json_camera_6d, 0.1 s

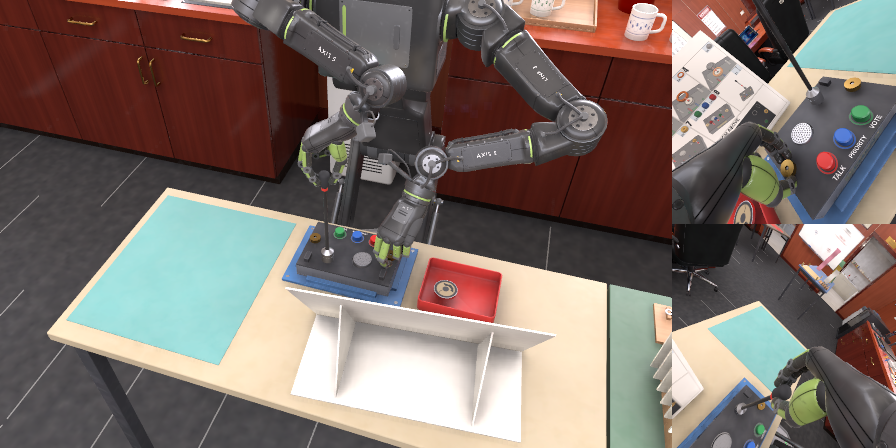R -23 -89 1113, 2 72 69, -99 -7 11, 14, tips 16 31 124, 24 59 125, 7 63 127, -10 43 56, -22 42 51. L 120 66 1266, 2 72 70, 63 -55 55, 24, tips 15 -28 124, 23 -66 125, 6 -67 125, -10 -41 63, -21 -40 57. Base. Camera 1789, -2 -72 -69
{"right": {"position": [-0.023, -0.089, 1.113], "rotation": [-0.127, 0.685, -0.717, -0.992, -0.073, 0.106], "gripper": 0.014, "thumb": [0.016, 0.031, 0.124], "index": [0.024, 0.059, 0.125], "middle": [0.007, 0.063, 0.127], "ring": [-0.010, 0.043, 0.056], "little": [-0.022, 0.042, 0.051]}, "left": {"position": [0.120, 0.066, 1.266], "rotation": [-0.779, -0.425, 0.461, 0.627, -0.550, 0.552], "gripper": 0.024, "thumb": [0.015, -0.028, 0.124], "index": [0.023, -0.066, 0.125], "middle": [0.006, -0.067, 0.125], "ring": [-0.010, -0.041, 0.063], "little": [-0.021, -0.040, 0.057]}, "base": [0.000, 0.000, 0.000]}

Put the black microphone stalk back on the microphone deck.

{"right": {"position": [-0.022, -0.090, 1.113], "rotation": [-0.118, 0.688, -0.716, -0.993, -0.066, 0.101], "gripper": 0.020, "thumb": [0.016, 0.027, 0.124], "index": [0.024, 0.063, 0.125], "middle": [0.007, 0.067, 0.127], "ring": [-0.010, 0.043, 0.056], "little": [-0.022, 0.042, 0.051]}, "left": {"position": [0.121, 0.067, 1.267], "rotation": [-0.779, -0.423, 0.462, 0.626, -0.552, 0.551], "gripper": 0.026, "thumb": [0.015, -0.026, 0.124], "index": [0.023, -0.068, 0.125], "middle": [0.006, -0.067, 0.125], "ring": [-0.010, -0.041, 0.063], "little": [-0.021, -0.040, 0.058]}, "base": [0.000, 0.000, 0.000]}
